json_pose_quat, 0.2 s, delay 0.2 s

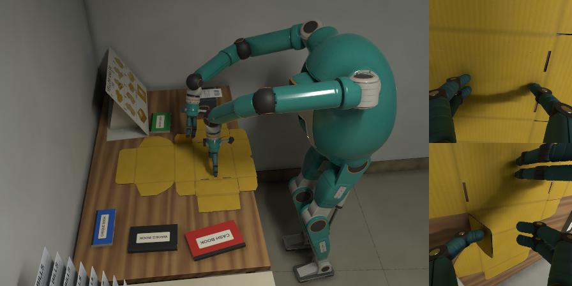R 588 -112 72, 20 39 -90, 1 91 41, 49, tips 0 -34 131, 12 32 130, -12 32 130. L 503 24 18, 0 -1 -100, 9 100 -1, 101, tips 0 60 145, 12 -58 146, -12 -58 146. Base. Camera 706 1413 1238, -12 -78 -62, -99 17 -3
{"right": {"position": [0.588, -0.112, 0.072], "rotation": [0.097, 0.028, 0.973, 0.206], "gripper": 0.049, "thumb": [0.000, -0.034, 0.131], "index": [0.012, 0.032, 0.130], "middle": [-0.012, 0.032, 0.130]}, "left": {"position": [0.503, 0.024, 0.018], "rotation": [0.001, -0.045, -0.999, 0.004], "gripper": 0.101, "thumb": [0.000, 0.060, 0.145], "index": [0.012, -0.058, 0.146], "middle": [-0.012, -0.058, 0.146]}, "base": [0.000, 0.000, 0.000]}

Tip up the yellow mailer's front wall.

{"right": {"position": [0.527, -0.142, 0.109], "rotation": [0.112, 0.138, 0.965, 0.191], "gripper": 0.048, "thumb": [0.000, -0.033, 0.130], "index": [0.012, 0.033, 0.131]}, "left": {"position": [0.502, 0.025, 0.002], "rotation": [0.005, -0.047, -0.999, -0.001], "gripper": 0.100, "thumb": [0.000, 0.057, 0.146], "middle": [-0.012, -0.061, 0.146]}}
